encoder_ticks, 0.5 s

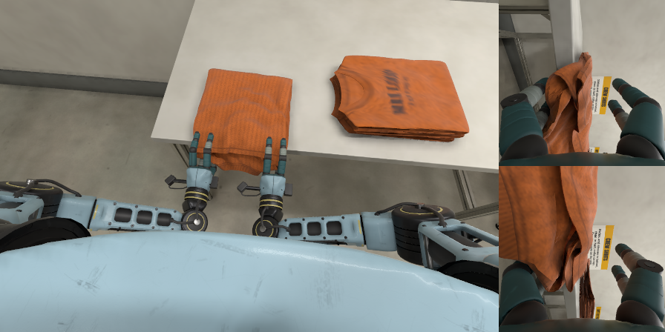R joints 30 19 -105 89 -61 -93 114, 414 -34 813, 100 0 -2, 2 1 100, 94, tips 19 -55 131, 19 55 131, -19 55 131, -19 -54 131. L joints 25 43 -99 101 -69 -85 -58, 415 160 812, 100 0 -2, 2 0 100, 84, tips 18 51 131, 19 -50 131, -19 -50 131, -19 50 131. Torso joints 712. Base. Head 6 66. Camera 111 7 1389, 40 4 -91, 10 -99 0
2389,2268,854,3066,1353,990,3347,94,19,-55,131,19,55,131,-19,55,131,-19,-54,131,2335,2534,920,3200,1258,1080,1387,84,18,51,131,19,-50,131,-19,-50,131,-19,50,131,712,0,0,2048,2114,2798

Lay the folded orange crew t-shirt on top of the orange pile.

2382,2261,854,3044,1351,995,3360,93,19,-54,131,19,54,131,-19,54,131,-19,-55,131,2332,2525,920,3184,1257,1081,1395,83,18,49,131,19,-49,131,-19,-50,131,-19,48,131,712,0,0,2048,2114,2797
